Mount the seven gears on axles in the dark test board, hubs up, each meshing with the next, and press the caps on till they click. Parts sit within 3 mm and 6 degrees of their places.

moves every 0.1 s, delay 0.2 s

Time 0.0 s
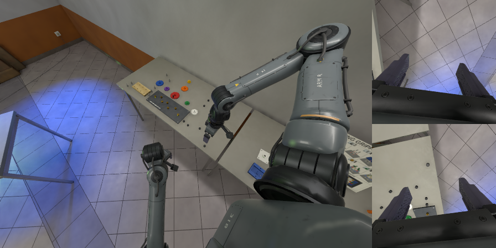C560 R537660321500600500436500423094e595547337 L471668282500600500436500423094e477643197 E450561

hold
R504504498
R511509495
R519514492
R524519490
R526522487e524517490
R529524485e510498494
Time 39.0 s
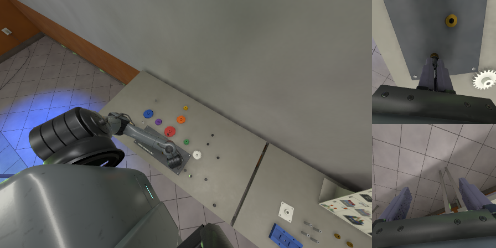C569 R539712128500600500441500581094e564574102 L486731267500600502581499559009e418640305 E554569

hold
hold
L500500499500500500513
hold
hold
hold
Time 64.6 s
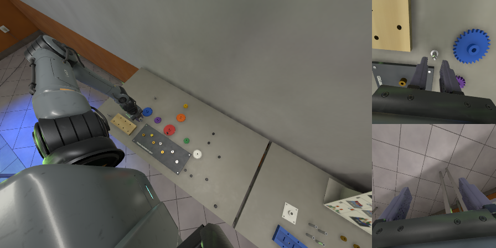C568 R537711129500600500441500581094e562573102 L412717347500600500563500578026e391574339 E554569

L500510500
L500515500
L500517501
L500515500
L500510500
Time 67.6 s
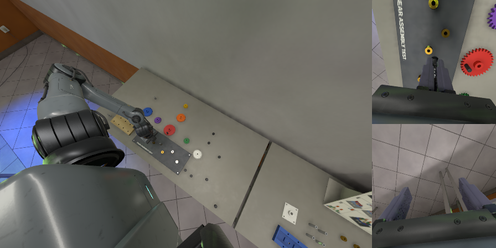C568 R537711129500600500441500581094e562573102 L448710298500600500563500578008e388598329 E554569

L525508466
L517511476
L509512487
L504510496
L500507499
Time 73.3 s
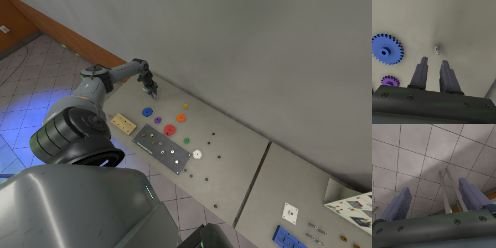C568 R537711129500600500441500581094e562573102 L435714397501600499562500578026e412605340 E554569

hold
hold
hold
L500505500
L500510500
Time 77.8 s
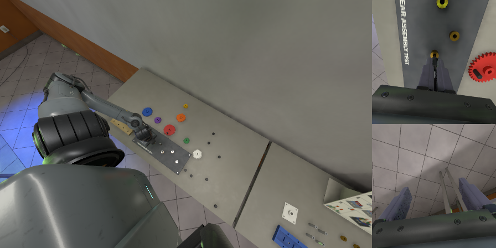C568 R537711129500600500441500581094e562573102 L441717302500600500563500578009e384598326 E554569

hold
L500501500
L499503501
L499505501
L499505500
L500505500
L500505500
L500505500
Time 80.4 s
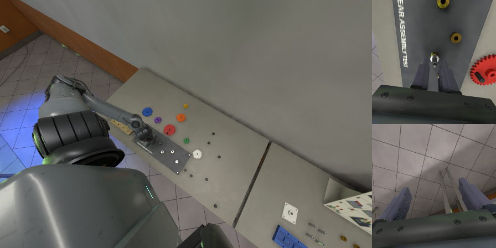C568 R537710129500600500441500581094e562573102 L440717303500600500563500578022e384597326 E554569

L462487522
L458495524
L457499525
L457500525
L456500525
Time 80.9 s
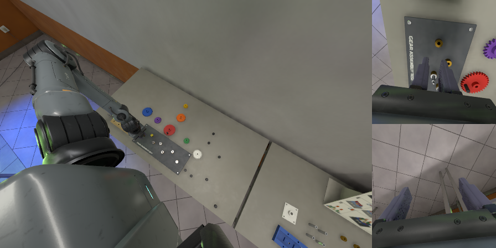C568 R537711129500600500441500581094e562573102 L417711316500600500563500578026e391573339 E554569

L456500525
L456500525
L456500525
L456500526
L456500525
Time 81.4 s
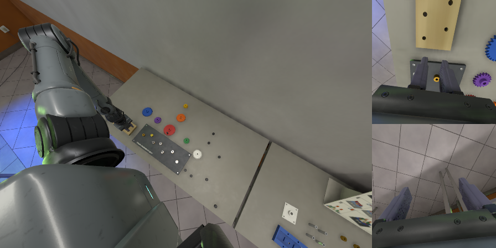C568 R537711129500600500441500581094e562573102 L394710329500600500563500578026e396566343 E554569

L457500525
L456500525
L456500525
L456501525
L457501525
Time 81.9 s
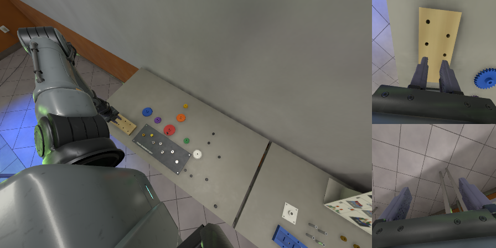C568 R537711129500600500441500581094e562573102 L367710344500600500563500578026e393568341 E554569

L458502525
L460506524
L468511519
L481514510
L493513504
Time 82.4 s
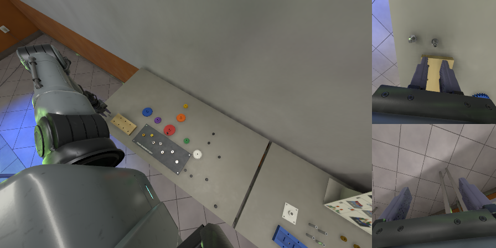C568 R537711129500600500441500581094e562573102 L348713356500600500563500578026e384579333 E554569

L499507502
hold
hold
hold
L500505500
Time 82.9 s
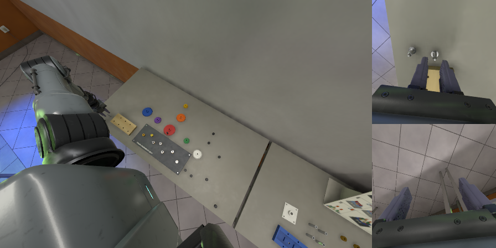C568 R537711129500600500441500581094e562573102 L346716357500600500563500578026e382583330 E554569

L500510500
L501515500
L500517500
L500515500
L500510500
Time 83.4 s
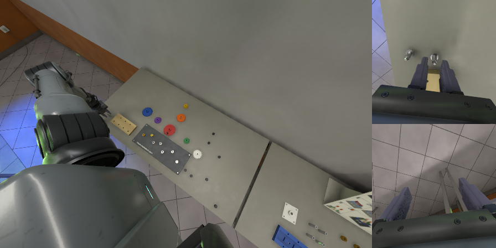C568 R537711129500600500441500581094e562573102 L346723357500600500563500578026e381590327 E554569

L500505501
hold
hold
L500500500500500500474
hold
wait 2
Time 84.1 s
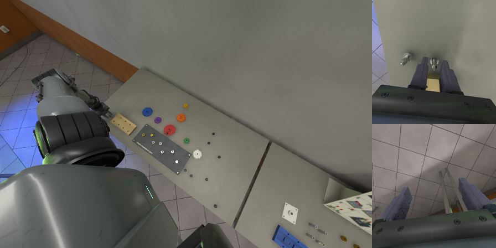C568 R537711129500600500441500581094e562573102 L346725357500600500563500578026e381593325 E554569

hold
hold
hold
hold
L500498500
L502489499
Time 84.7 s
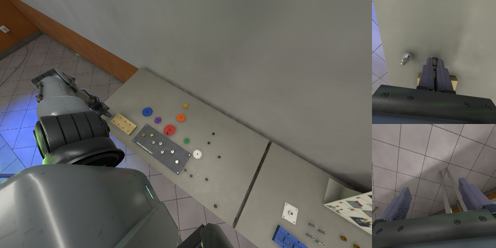C568 R537711129500600500441500581094e562573102 L346725357500600500563500578009e381593325 E554569

L506480497
L521478491
L537481484
L545489479
L547496477
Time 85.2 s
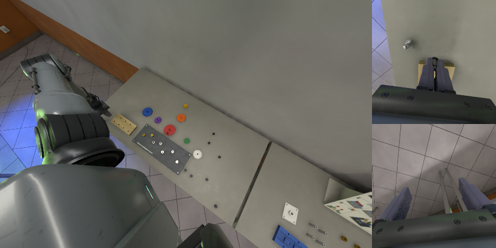C568 R537711129500600500441500581094e563573102 L355716353500600501563500578009e385578334 E554569

L548499476
L549500477
L549500478
L549500478
L549500478
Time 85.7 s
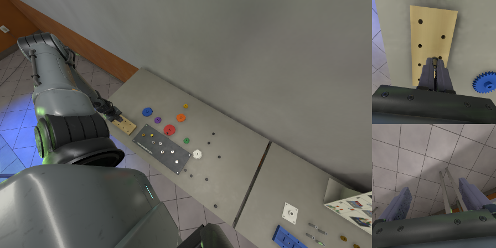C568 R537711129500600500441500581094e562573102 L382715340500600500562500578009e392570340 E554569

L548500478
L548500478
L549500478
L549500477
L548500478
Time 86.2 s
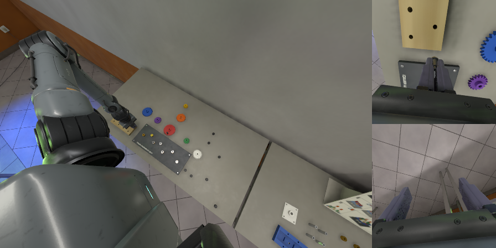C568 R537711129500600500441500581094e562573102 L410715328500600500563500578009e391572339 E554569

L546500479
L543500480e497528491
L533501485
L522502491
L510503495
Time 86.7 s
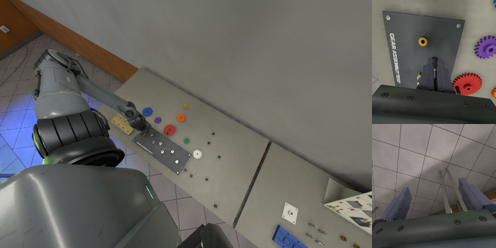C568 R537711129500600500441500581094e562573102 L435716317500600500562500578009e388586335 E554569

L503505498
hold
hold
hold
L499501500
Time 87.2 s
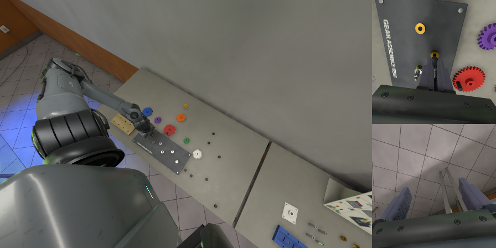C568 R537711129500600500441500581094e562573102 L436717316500600500562500578009e388590333 E554569

L499504501
L500505501
L500505500
L500505500
L500505500
L500505500
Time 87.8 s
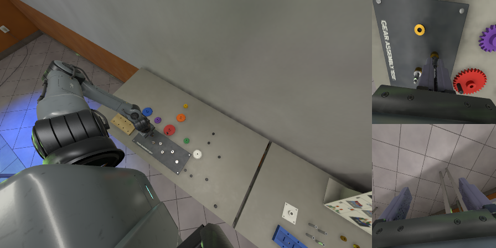C568 R537711129500600500441500581094e562573102 L436720316500600500562500578009e388592332 E554569

L500505500
L500504500
L500504500
L500504500
L500502500
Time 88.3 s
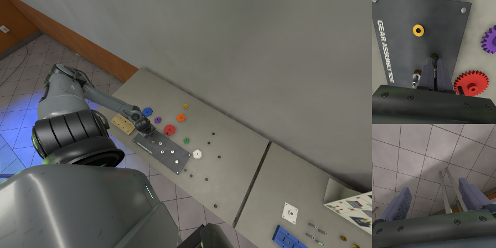C568 R537711129500600500441500581094e562573102 L436723316500600500562500578009e388594331 E554569

hold
hold
L500500500
hold
hold
hold
L500500500500500500513
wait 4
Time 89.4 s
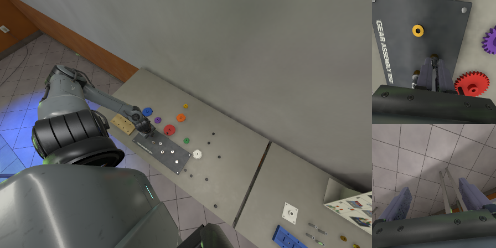C568 R537711129500600500441500581094e562573102 L436723316500600500562500578022e388594331 E554569

hold
L500496500
L500487500
L495479502
L483474506
L469477510500500500504
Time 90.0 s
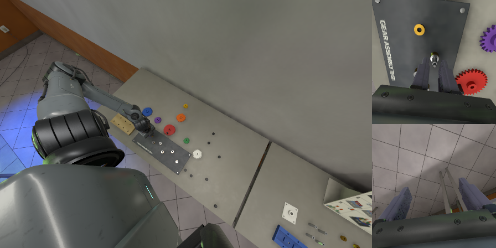C568 R537711129500600500441500581094e562573102 L435717316500600500562500578022e388589334 E554569

L458487513
L452495514
L450499515
L449500516
L449500516
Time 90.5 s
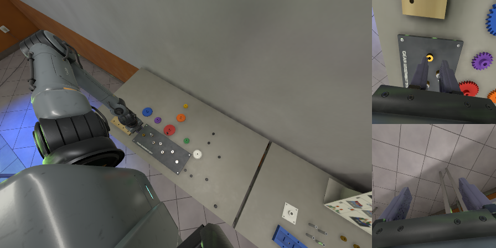C568 R537711129500600500441500581094e562573102 L412711323500600500562500578026e393569341 E554569

L449500516
L449500516
L449500516
L450500516
L450501515
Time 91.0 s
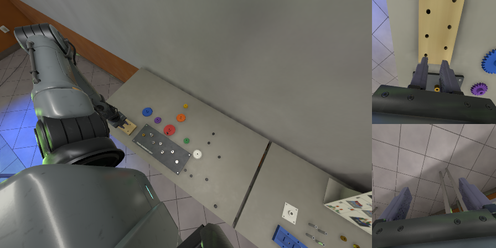C568 R537711129500600500441500581094e562573102 L381710333500600500563500578026e394566341 E554569

L450501516
L449500515
L449500515
L450502515
L452505515
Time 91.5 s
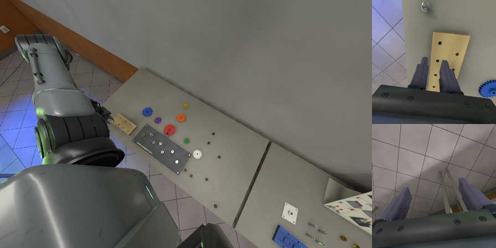C568 R537711129500600500441500581094e562573102 L352711342500600500563500578026e388572337 E554569

L461509513
L476514507
L490514503
L497508502
hold
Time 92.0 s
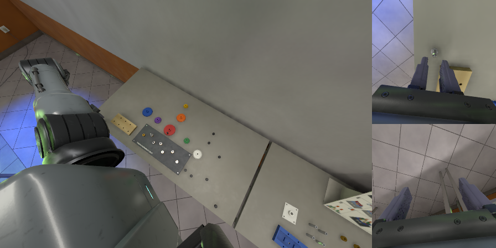C568 R537711129500600500441500581094e562573102 L338716346500600500563500578026e380585328 E554569

hold
hold
L501505499
L501510500
L501515500
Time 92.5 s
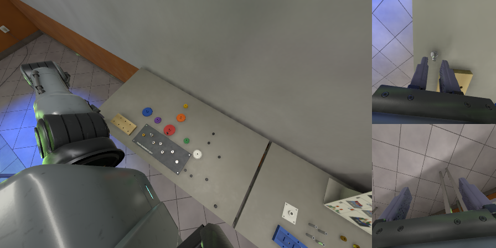C568 R537711129500600500441500581094e562573102 L337717347500600500563500578026e380586327 E554569

L500518500
L500515500
L500510500
L500505501
hold
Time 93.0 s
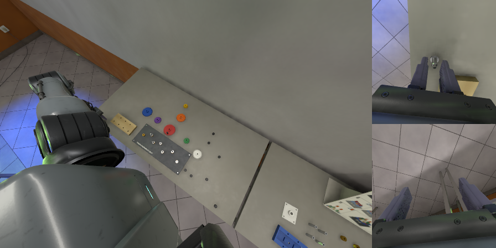C568 R537711129500600500441500581094e562573102 L338725347500600500563500578026e379594323 E554569

hold
L500500499500500500474
hold
L500500500
hold
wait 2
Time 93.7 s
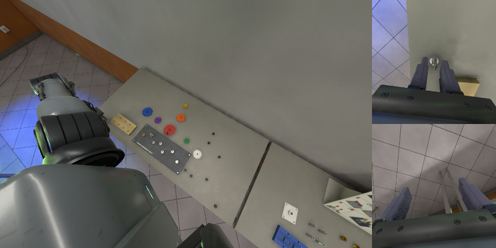C568 R537711129500600500441500581094e562573102 L338726346500600500563500578017e379594323 E554569

hold
hold
L500498500
L502490499
L508481498
L524480493
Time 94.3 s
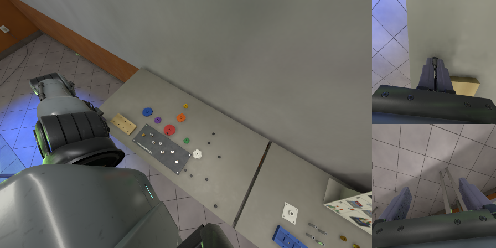C568 R537711128500600500441500581094e562573102 L338724346500600500563500578009e379592324 E554569

L539484486
L548491482
L549496481
L550499481
L551499481
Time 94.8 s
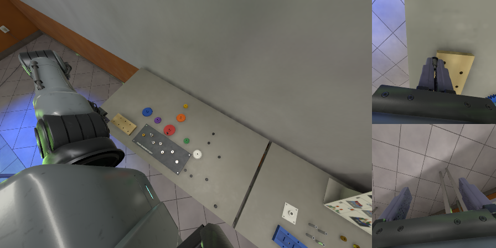C568 R537711129500600500441500581094e562573102 L356717340500600501563500578009e386576335 E554569

L551499481
L550500482
L550500482
L551499481
L551499481
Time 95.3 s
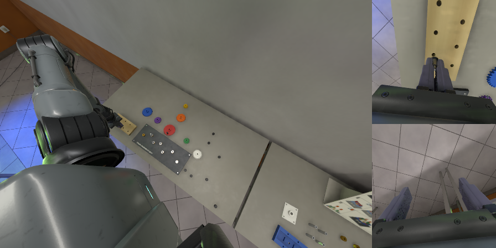C568 R537711129500600500441500581094e562573102 L384716330500600500563500578009e390571339 E554569

L550500482
L547500483
L544499484
L534499488
L522500492
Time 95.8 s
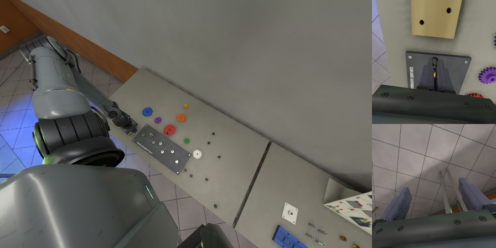C568 R537711129500600500441500581094e562573102 L414716319500600500563500578009e390576338 E554569

L511503496
L503505498
L500504500
hold
hold
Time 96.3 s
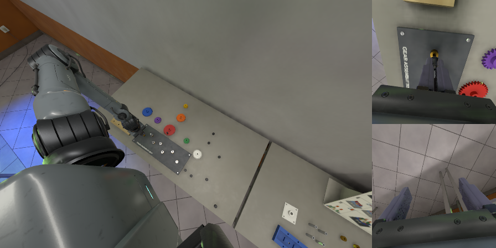C568 R537711129500600500441500581094e562573102 L420717316500600500563500578009e389580336 E554569

hold
L500501500
L500503500
L500505500
L500505501
L500505501
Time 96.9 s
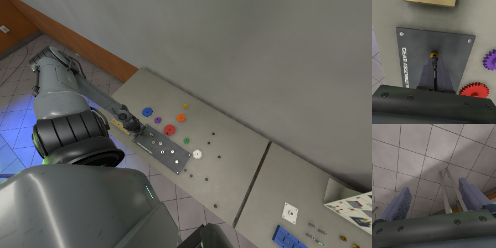C568 R537711129500600500441500581094e562573102 L421719316500600500562500578009e388582336 E554569

L500505500
L500505500
L500504500
L500504500
L500505500
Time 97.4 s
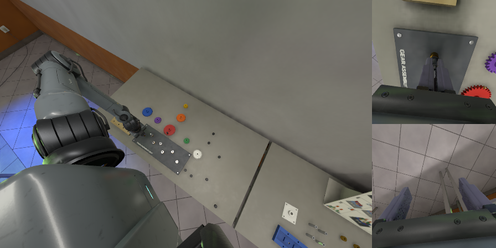C568 R537711129500600500441500581094e562573102 L421721317500600500563500578009e388584335 E554569

L500504500
hold
L500501500
hold
hold
L500500500
hold
hold
hold
L500500500500500500513
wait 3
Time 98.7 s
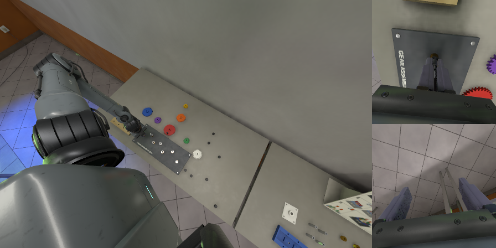C568 R537711129500600500441500581094e562573102 L421723317500600500563500578009e387585334 E554569

hold
hold
L500497500
L500488500
L504480499
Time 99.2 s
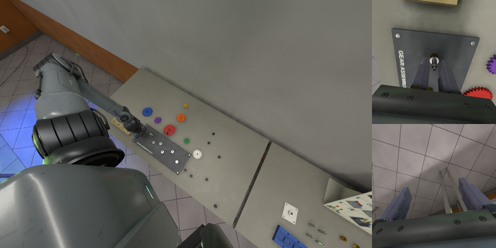C568 R537711129500600500441500581094e562573102 L421721317500600500563500578022e388585334 E554569

L516475495
L529477490500500500515
L540487486
L546496484
L548499483
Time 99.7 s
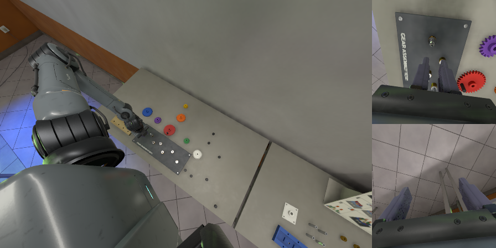C568 R537711129500600500441500581094e562573102 L435711312500600500562500578022e389582337 E554569

L548500484
L548500484
L548500483
L548500484
L547501484
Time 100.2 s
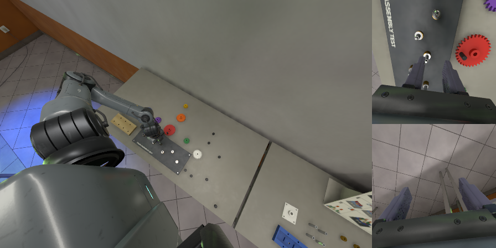C568 R537711129500600500441500581094e562573102 L459711303500600500563500578037e395607329 E554569

L547501484
L548500483e547537489
L548500483e555525498
L548500484e559515505
L547500484e561508506
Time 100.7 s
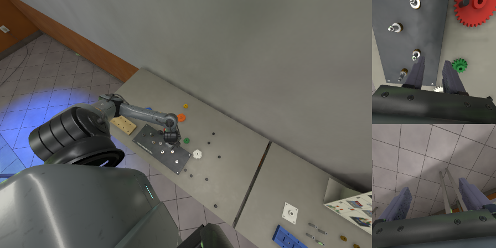C568 R537711129500600500441500581094e562573102 L486711294500600500563500578037e419628323 E554569

L547501483e561502505
L547502483e561497503
L544507484e557493500
L539517487e547494495
L529523490e531500490
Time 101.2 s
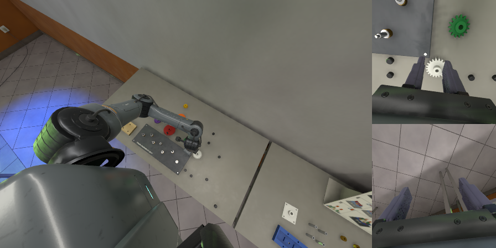C568 R537711129500600500441500581094e562573102 L513713285500600500563500578037e453629325 E554569

L515522494
L504516498
L499508500
hold
hold
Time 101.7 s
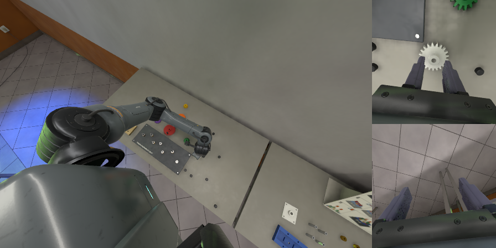C568 R537711129500600500441500581094e562573102 L521722283500600500563500578037e461630321 E554569

L500506500
L500513500
L500515500
L500512500
L500507500
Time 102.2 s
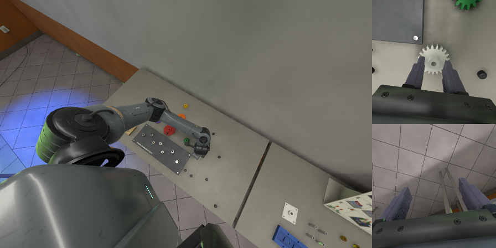C568 R537711129500600500441500581094e562573102 L521727283500600500563500578037e461631320 E554569

hold
hold
L500500500500500500463
hold
hold
hold
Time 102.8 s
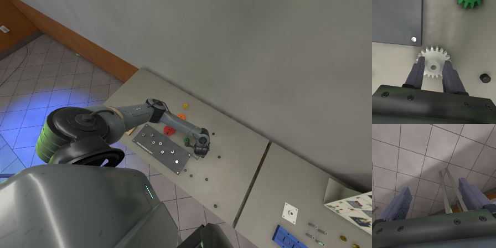C568 R537711129500600500441500581094e562573102 L521729283500600500562500578036e461631320 E554569

hold
hold
L500498500
L499490500500499500500
L498480500500497500500
L492469497500495500500
